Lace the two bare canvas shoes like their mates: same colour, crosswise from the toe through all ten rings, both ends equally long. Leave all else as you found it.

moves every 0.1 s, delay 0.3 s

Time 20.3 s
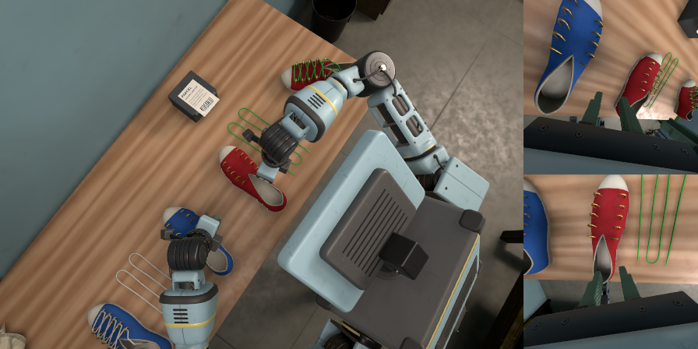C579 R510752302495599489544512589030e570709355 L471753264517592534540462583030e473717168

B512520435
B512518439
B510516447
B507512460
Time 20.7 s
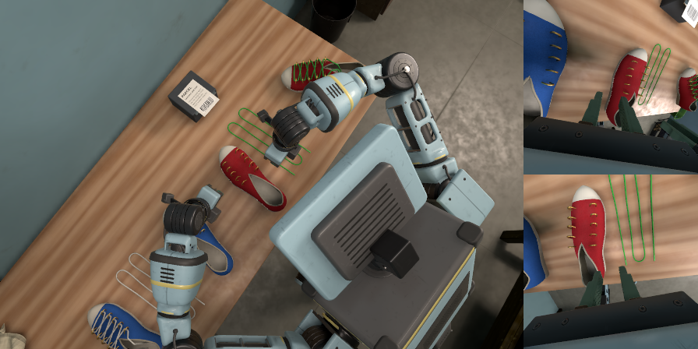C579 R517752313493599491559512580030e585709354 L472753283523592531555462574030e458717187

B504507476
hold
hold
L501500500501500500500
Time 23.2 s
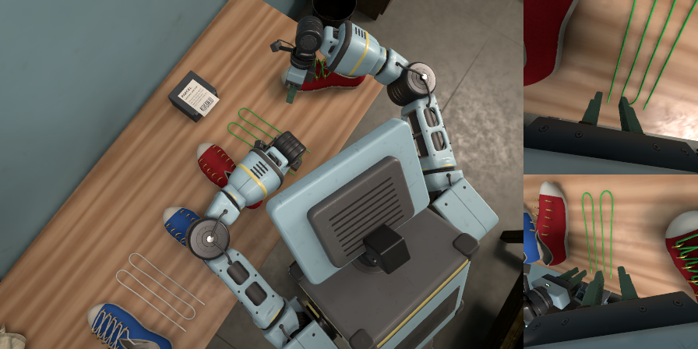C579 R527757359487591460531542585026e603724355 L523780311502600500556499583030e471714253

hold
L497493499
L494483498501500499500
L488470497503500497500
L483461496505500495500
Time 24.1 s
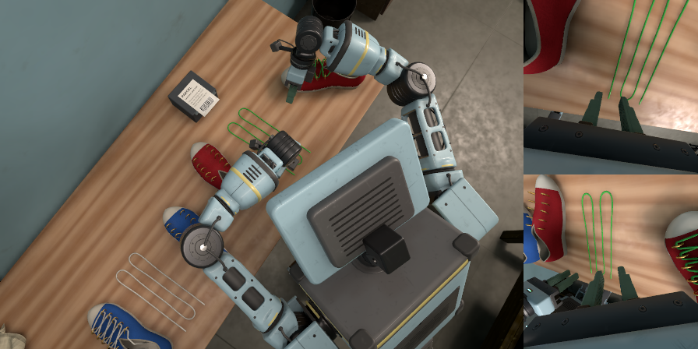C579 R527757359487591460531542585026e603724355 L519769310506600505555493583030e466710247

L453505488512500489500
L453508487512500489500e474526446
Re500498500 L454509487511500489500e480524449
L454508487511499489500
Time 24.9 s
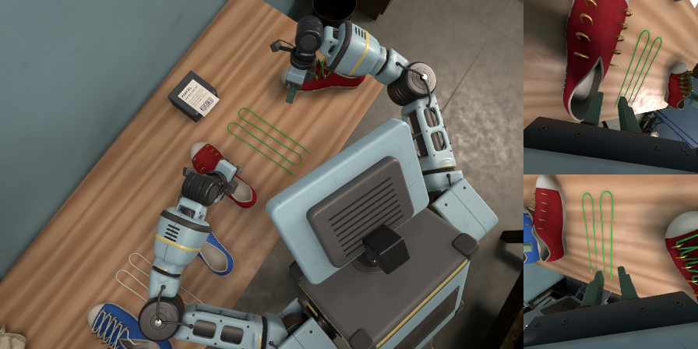C579 R527756359487591460531542585026e603724355 L482763300536586535546451574027e444724206

L479504494506500495500
L487502496503499497500
L494501499
L498500500500500500500
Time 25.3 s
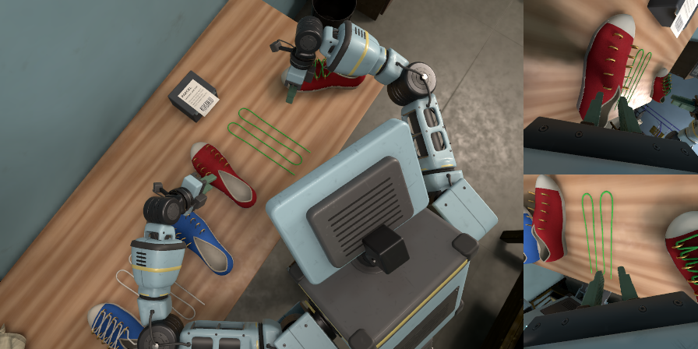C579 R527757359487591460531542585026e603724355 L465766295547574547538434565027e442733192

hold
hold
L505504503
L509508507500501500500
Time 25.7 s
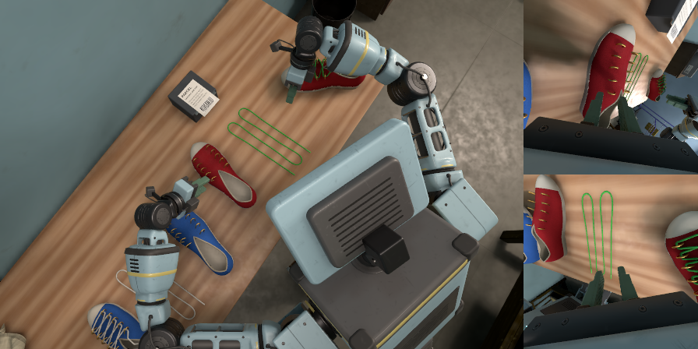C579 R527757359487591460532542585026e603724355 L461767294549572550536431563027e442735190

L509510508e500500508
L508510508
L507508506
L505507504
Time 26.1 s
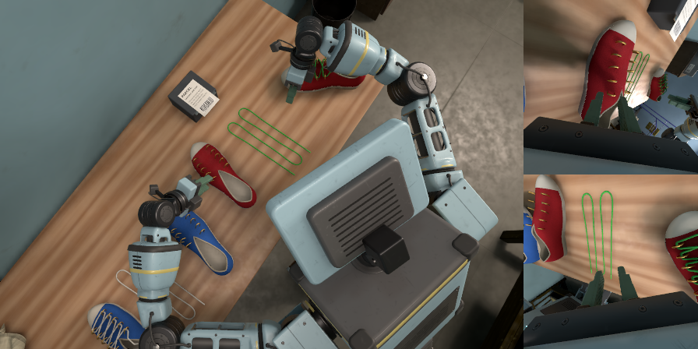C579 R527757359487591460532542585026e603724355 L464769296549572549536432563027e442735191

L502504502
hold
L500500500
L500499500500500500473
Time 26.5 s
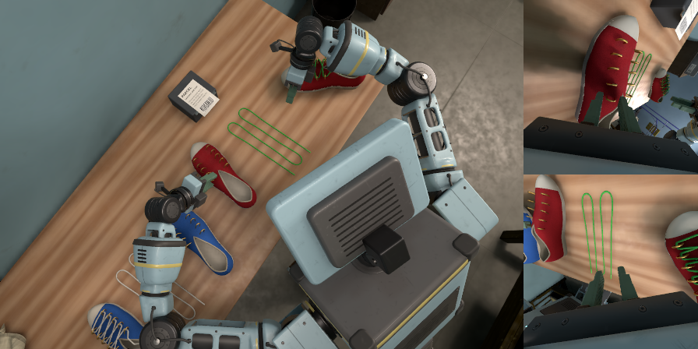C579 R527757359487591460531542585026e603724355 L466772298549572549536431563027e442736194

hold
hold
hold
L501499500
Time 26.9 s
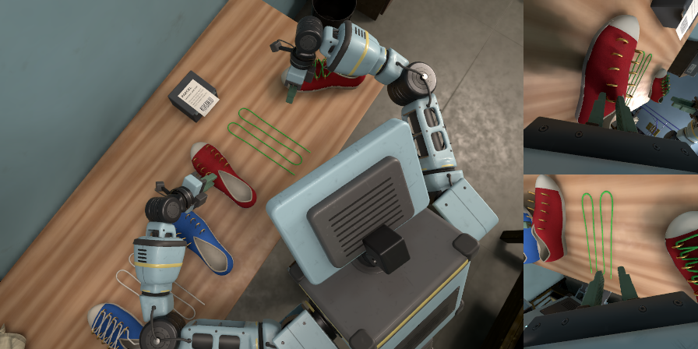C579 R527757359487591460531542585026e603724355 L466772299549572549536432563018e442736194

L506497500
L513494499
L521494497
L528497495
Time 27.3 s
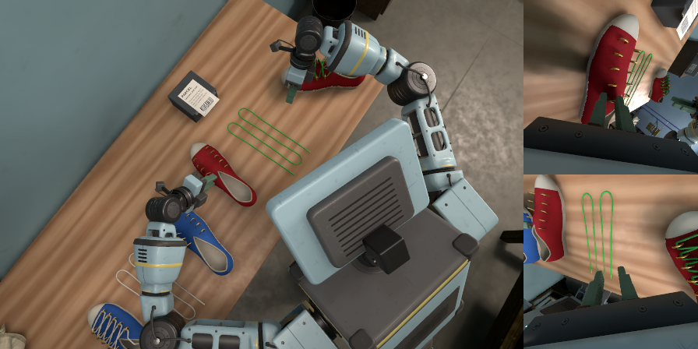C579 R527757359487591460532542585026e603724355 L467772298549572549537432563016e442736194

L531498494
L531499495500501499500
L528499496
L524500496500500499500e500496501
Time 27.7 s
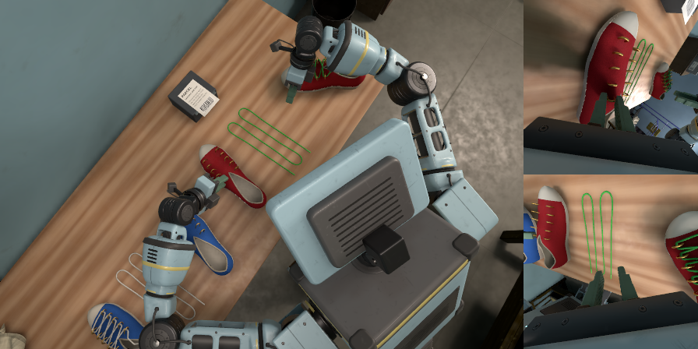C579 R527757359487591460532542585026e603724355 L477771297549572549537432563015e442735193

L515502497
L508504498
L503504499
L501504500499500501512
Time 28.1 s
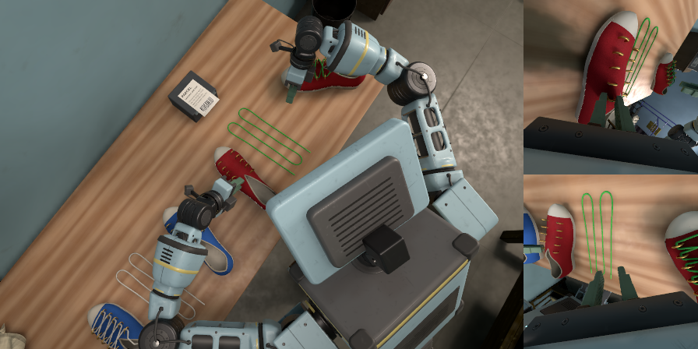C579 R527757359487591460532542585026e603724355 L488771295549572549536432563015e442734193

hold
hold
hold
L499499500
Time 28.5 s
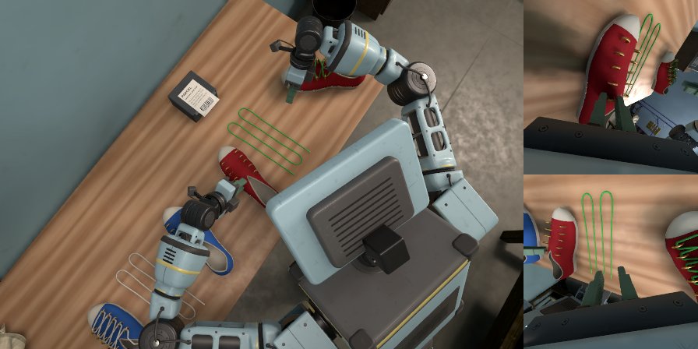C579 R527757359487591460532542585026e603724355 L489772295549572549536432564017e442734193

L498496498
L496493496
L493490493
L492489492
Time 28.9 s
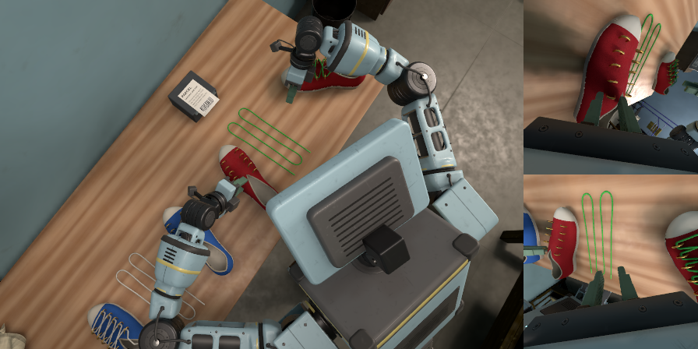C579 R527757359487591460532542585026e603724355 L489772295549572549537432564027e442734193

L494492494
L496495497
L498497498
L500499499
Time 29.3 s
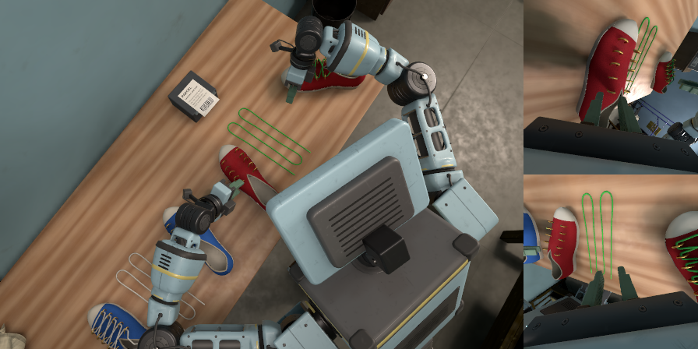C579 R527757359487591460531542585026e603724355 L487768292549572549537432564027e442733190

hold
hold
R503500498499502500500 L504498503499500501503
R505499495499504500500 L510494505496500503500
R506498496500504501500 L519488509493500507500
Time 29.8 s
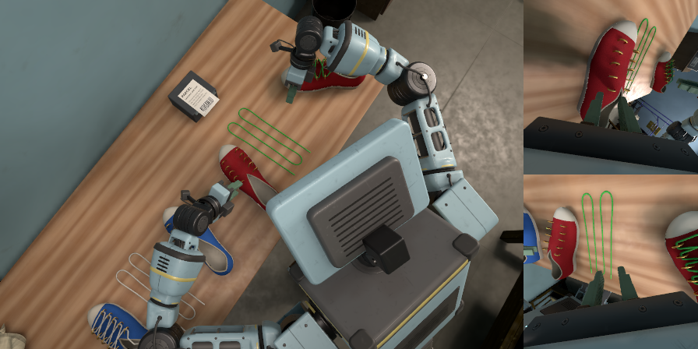C579 R527757359487591460532542585026e603724355 L486767291549572549537432564027e442733189

R505498497500503501500 L525485512490501510500e503474540
R502500498499502500500 L529489515488501511500e507470548
L529496515488500512500e512472550
R500500500 L529503515488500512500e516476551
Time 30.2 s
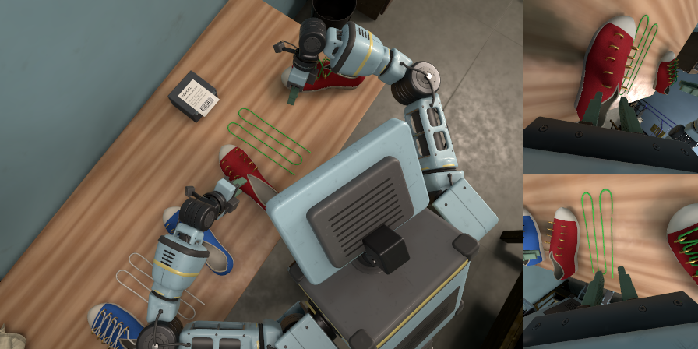C579 R528756358485590460535543583026e607724356 L490764293545578544540438567030e442729195

L530509515488500511500e521479552
L531513515488500511500e526482553
L530519514488500512500
L527525514489500511500
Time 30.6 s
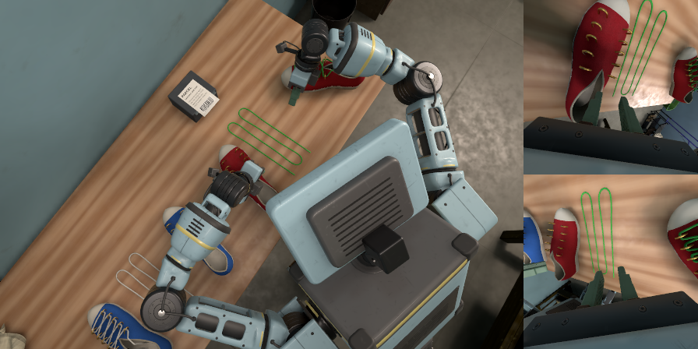C579 R529756357485590459537543582026e608724356 L503762300530591528550460577030e447717217

L524530513490500510500
L521529510492500508500
L517523508494500506500
L511516505495500504500
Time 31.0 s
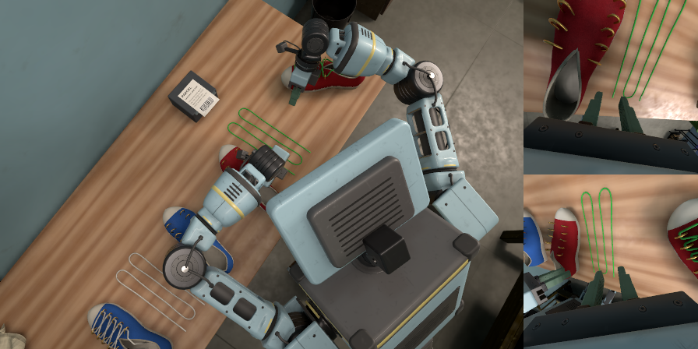C579 R529756357484590459536543582026e608724356 L516770306513599511555484582030e460712240

L506509503497500503500
L503504501
hold
hold
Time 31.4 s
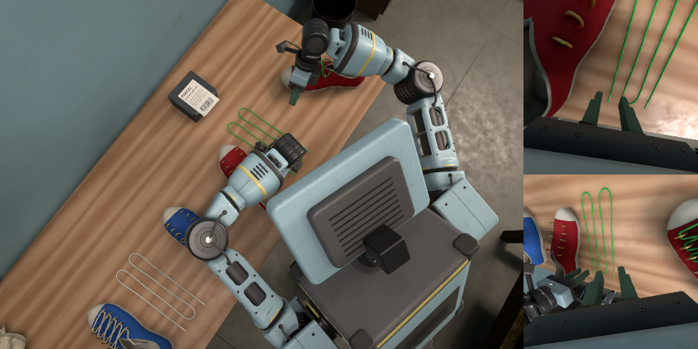C579 R529756357484590459536543582026e608724356 L523781310503600500556498583030e470715253

hold
L499506501500500500494
L499512501e500504501
L499518501e501505502
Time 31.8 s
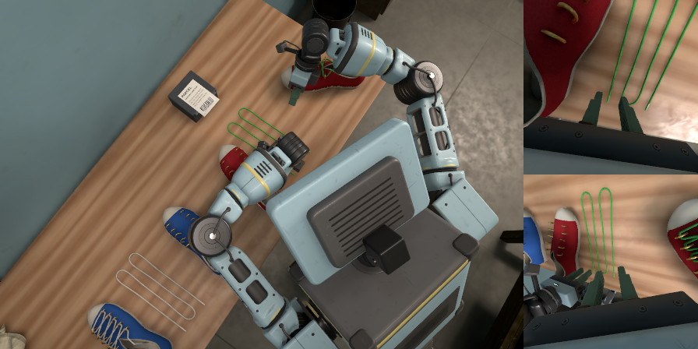C579 R529756357484590459536543582026e608724356 L524782310501600499556500583030e472715254

L498521501
L498517501
L499510501
hold
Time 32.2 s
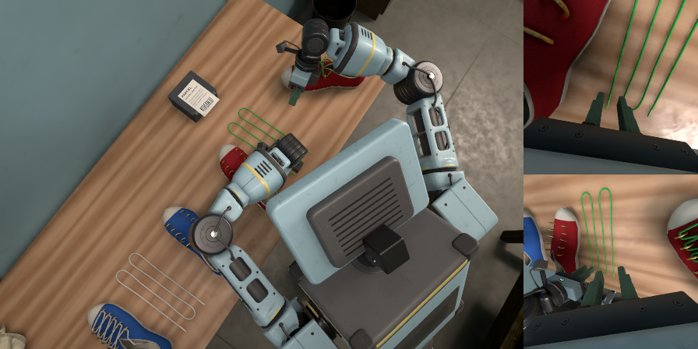C579 R529756357484590459537543582026e608724356 L524788310501600499556500583024e472717255

hold
hold
L500501500
L500503500
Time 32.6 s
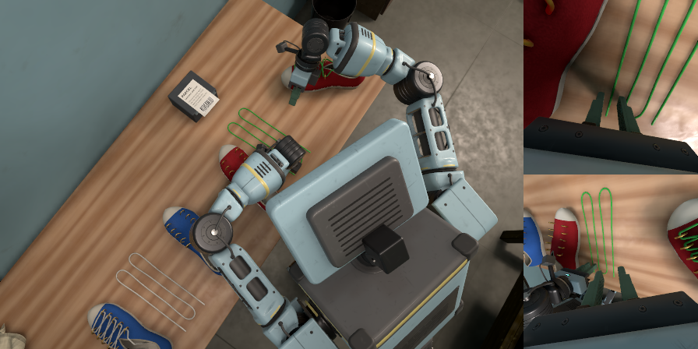C579 R529756357484590459536543582026e608724356 L523792311502600499556500583024e472720255

L500505500
L500505500
L500500500
hold
hold
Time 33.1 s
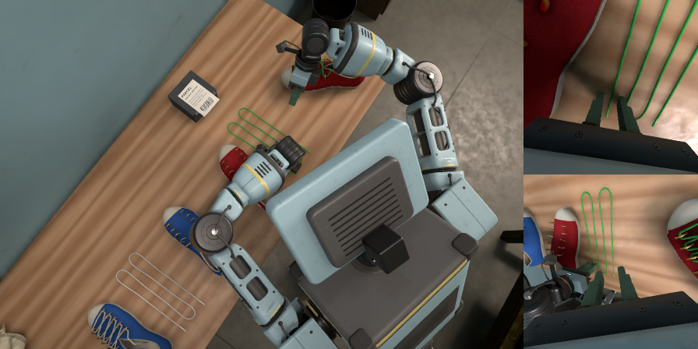C579 R529756357484590459536543582026e608724356 L523793311501600499556500583024e472720255

hold
hold
hold
hold
hold
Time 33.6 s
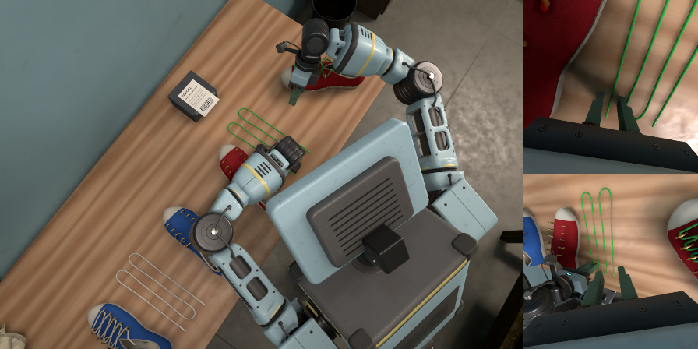C579 R529756357484590459536543582026e608724356 L523793311501600499556500583024e472720255

hold
hold
hold
hold
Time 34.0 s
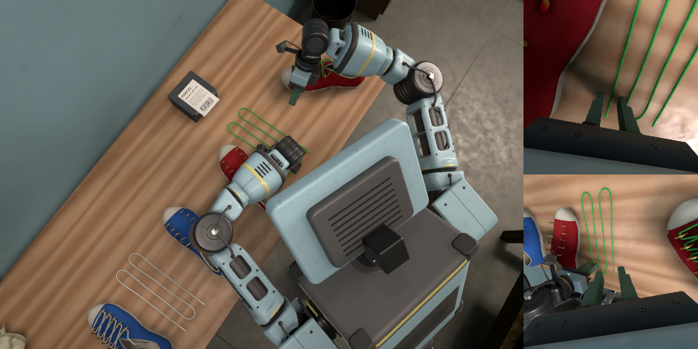C579 R529756357484590459536543582026e608724356 L523793311501600499556500583024e472720255

L501500499
L501500499500500500476
L501500500
hold
hold
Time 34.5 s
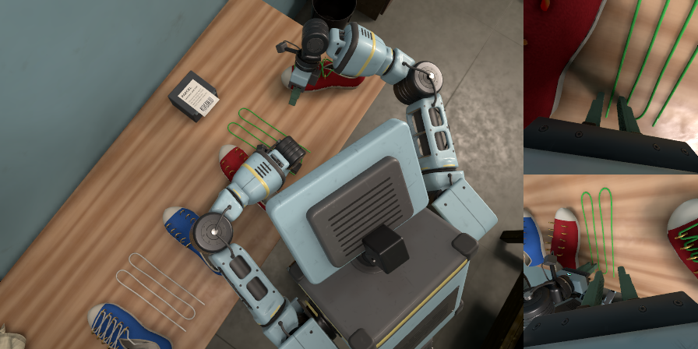C579 R529756357484590459536543582026e608724356 L523793311501600499556500583024e472720255

hold
hold
L500492500
L497482500
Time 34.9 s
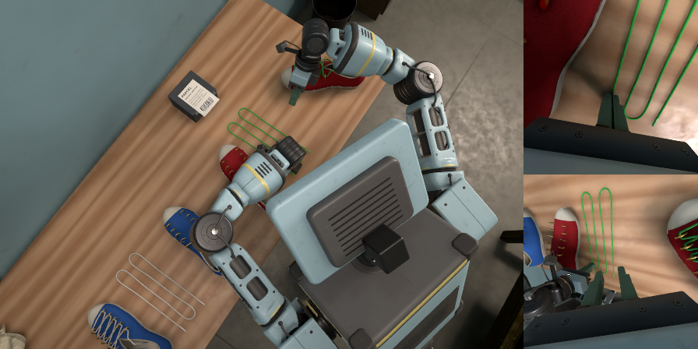C579 R529756357484590459536543582026e608724356 L523793311501600499556500583001e472720256

L485473502501499499500
L473469505501497497500
L464474514501496496500
R499501499 L461484525501496497500e495500495
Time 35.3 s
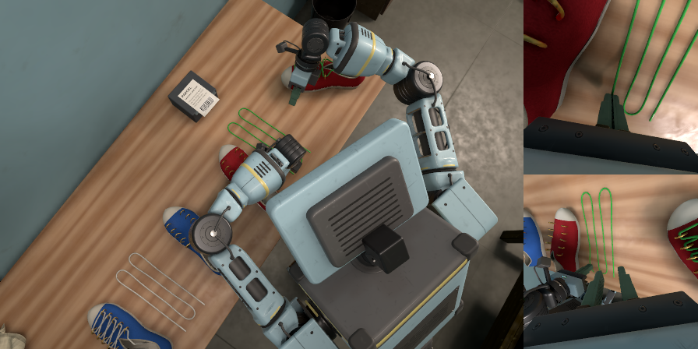C579 R529756357484590459536543582026e608724356 L522788311502600500556499583001e471718255

R495503497500498502500 L462492533501496497500e502504503
R489505493500496504500 L464497536501496497500e507508509
R479509485500493506500 L463499536501496497500e510510513
R470512478499489509500 L461499535502496496500e513511514
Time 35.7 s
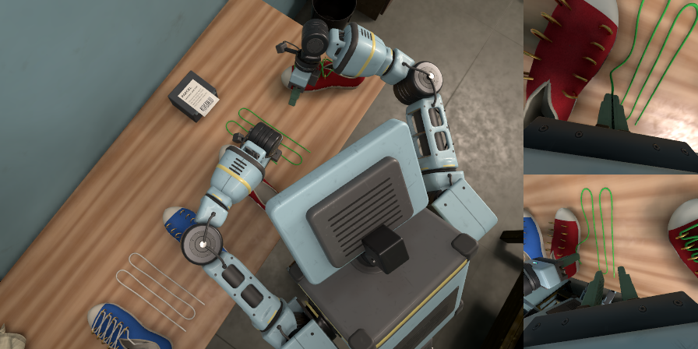C579 R528756357484590459536544583026e608725356 L507778319507600502551495586001e467716250

R466515475499488511500 L458498526503494495500
R465515475500488511500e478512494 L455495515503492494500
R464515474500487511500e475510492 L454493500503491493500
R464516474499487512500 L459495487503490492500
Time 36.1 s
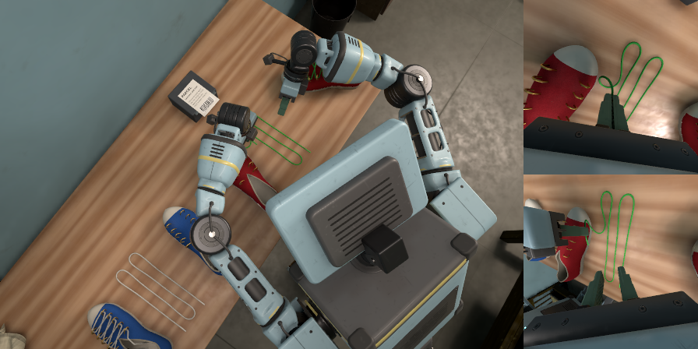C579 R518761349480588456520547586026e603728355 L490777334514599504544490589001e471720255

R466518474499488511500 L477501479503490492500
R468516475500489510500 L499504478503491493500
R477519479500493507500 L506508484502495496500
R486520484 L503510494
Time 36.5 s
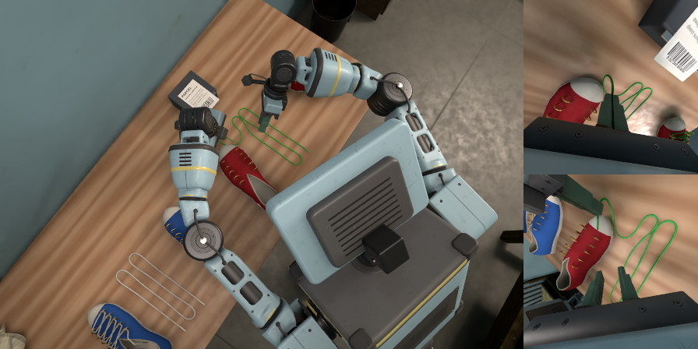C579 R502768338474583451494549587026e592734352 L472775333524596511529482594001e467723251

R493516490500500501500 L501507500500500499500
R496510493
R498504496
R500501499
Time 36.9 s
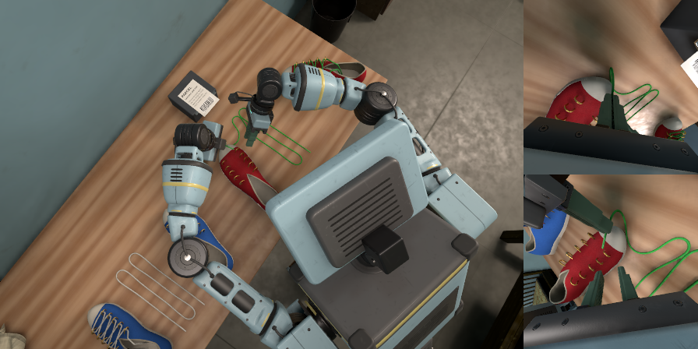C579 R493776330472581448482549586026e584741348 L473778327528595515523478595001e458726242

hold
hold
R500500500
L500500500500499501500
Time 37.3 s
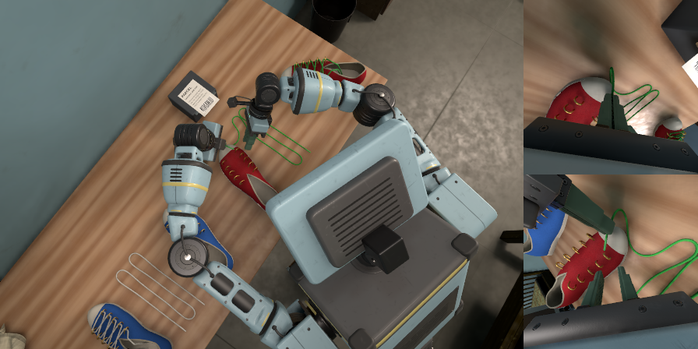C579 R492778328472581449482548586026e583742348 L473778327529595515522478595001e458726242

R499500500500499500500 L500500500500498502500
L499500500500496504500
R499499499 L498501500500494505500
R499499499 L499500500500495505500
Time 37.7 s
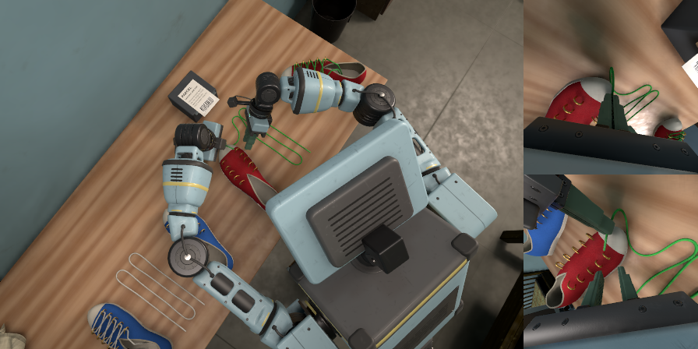C579 R492778328472581449482548586026e583742348 L473778327528595515522478595001e458726242

L500500500500496504500
L500500500
hold
R499500500
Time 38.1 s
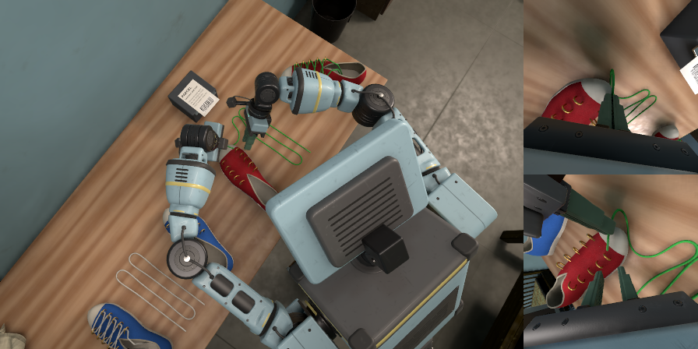C579 R492778328472581448481548586026e582742347 L473778327520597517516480597001e458724241

hold
hold
hold
R500500500500499499494 L501502499499499498500
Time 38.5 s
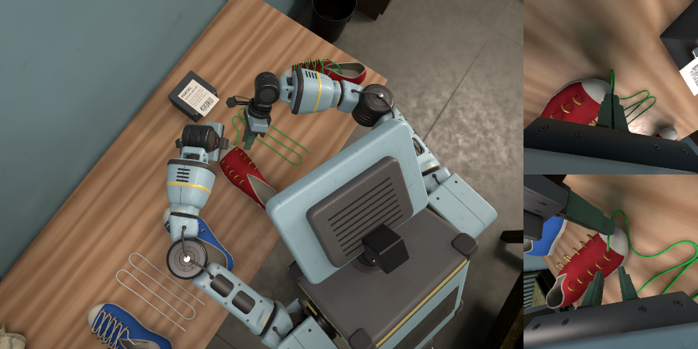C579 R492778328472581448481548586026e582742347 L472778327519597517515480597001e458724241

L502503498498499495500
R500501499500499499500 L503503498498499493500
R499501499500498499500 L504503499498499492500
R499501499500498498500 L507503498499499494500
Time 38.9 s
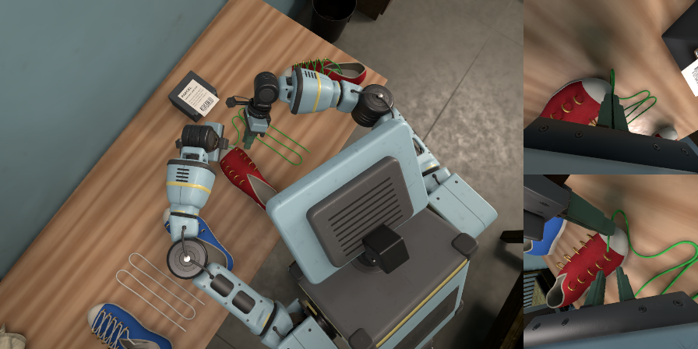C579 R492778328473581448481548585020e582742347 L473779327520597517514480597001e458724241

R499501499499498497500 L508503497500499498500
R499501499499497497500 L507501498502497502500e496494493
R498501499500497497500 L504499498505494506500
R499502499500497497500 L503499498507491508500
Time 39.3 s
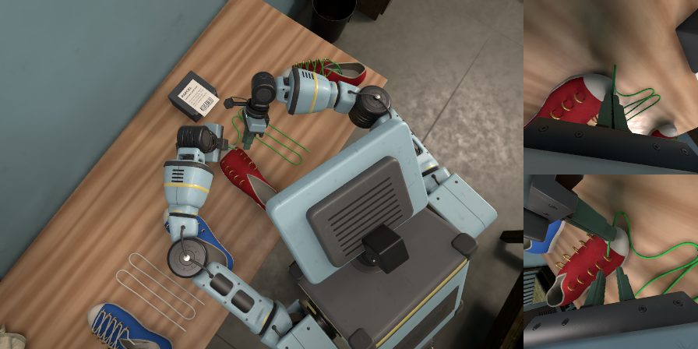C579 R491778328477582447480549585020e580741346 L475780326529594514511482598001e458727241

R499502499499497498500 L504499497508489509500
R499501499499498498500 L504498498509489510500
R499501499500498498500 L504498498509489510500
L504499498508491508500
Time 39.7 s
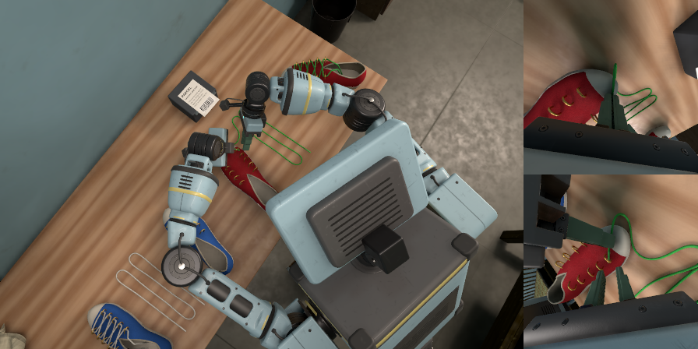C579 R491779328483582445479551583020e575741343 L477780325518595525502474597001e455724236

R500501500500499499500 L503499498506493506500
R500501500 L502499499504495504500
L501499499502497503500
L501500499501498501500
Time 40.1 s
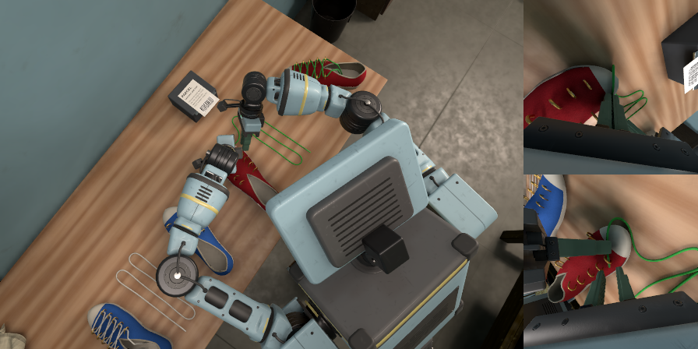C579 R490779327486582445478552583020e573740341 L479780324501592538493462592001e453719231

hold
L500500500500500500500
hold
hold
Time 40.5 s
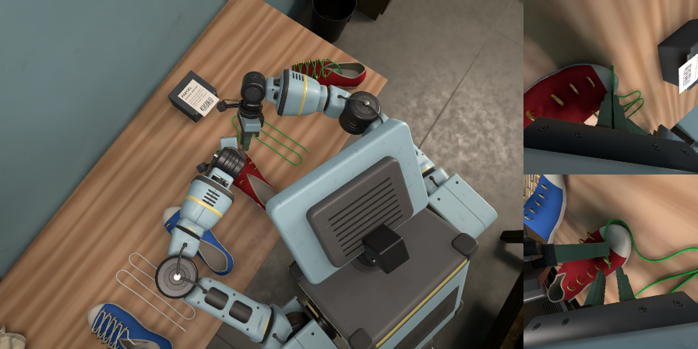C579 R490779327487582445478552582020e572740341 L479780324495591541490458590001e453718230

R500503498500500500489
R499507496500501501500e503501502
R499507495
R499505496
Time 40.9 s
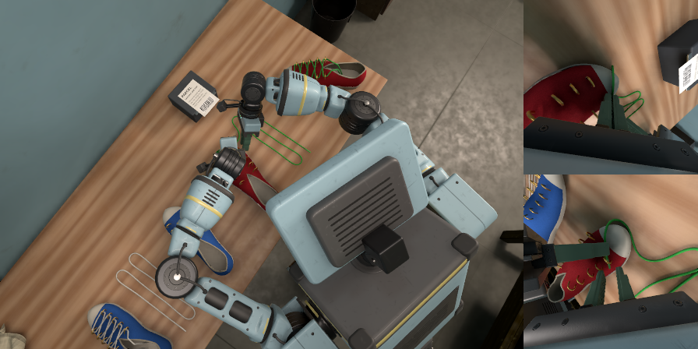C579 R490779327487582445478552582020e572740341 L479780324495591541490458590001e453718230

R499505497
R499504497
hold
hold
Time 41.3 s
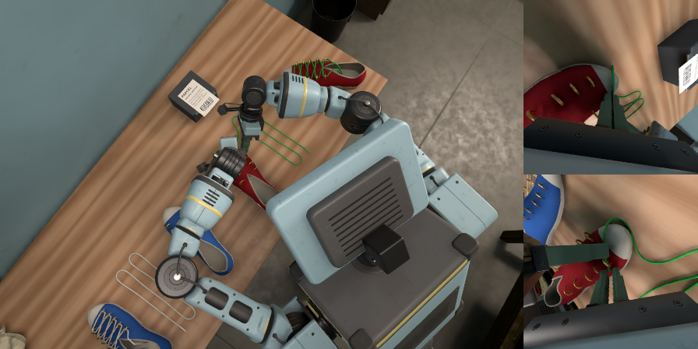C579 R490782325486582445478552583008e573741341 L479780324495591541490459590001e453717230

R500500500500500501492
hold
hold
hold
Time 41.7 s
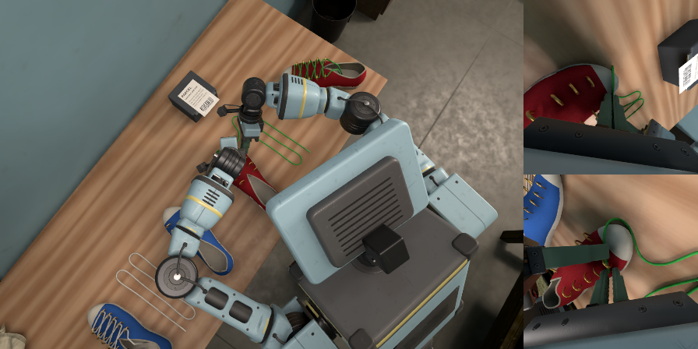C579 R490783325485582445478552583008e573742341 L479780324495591541490459590001e453717230

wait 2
L500500500500500500510
L500500500500500500507
hold
L500501500
hold
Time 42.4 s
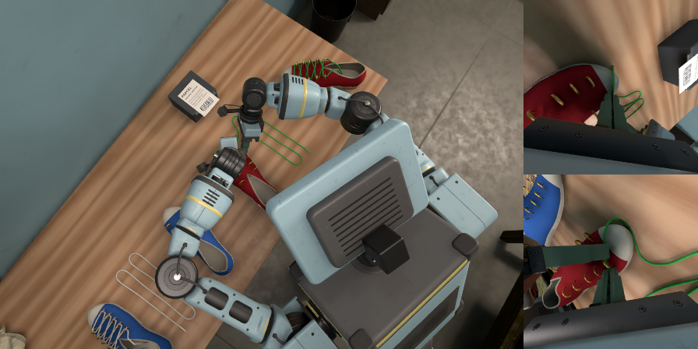C579 R490783325485582445477552583002e573742341 L479779324495591541490459590001e453717230

R503502500500501498500 L500498499
R506503499499502496500 L500495498
R509503498498503495500 L501491497
R511502497497504495500 L502489495e500491496
